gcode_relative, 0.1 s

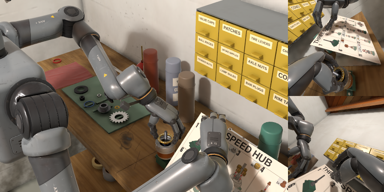R 472 -359 1131, 62 55 -56, 40 39 83, 12, tips 17 32 124, 25 61 124, 6 61 124, -14 61 121. L 448 -197 1017, 1 -1 -100, -56 83 -1, 46, tips 17 -15 123, 26 -78 125, 6 -77 124, -13 -42 58. Base. Camera -139 -918 1780, 48 68 -54, 80 -60 -5

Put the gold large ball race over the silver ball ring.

T2 G91 G1 X0.1 Y-0.3 Z-2.3 A0.0 B0.0 C0.0 S31.4
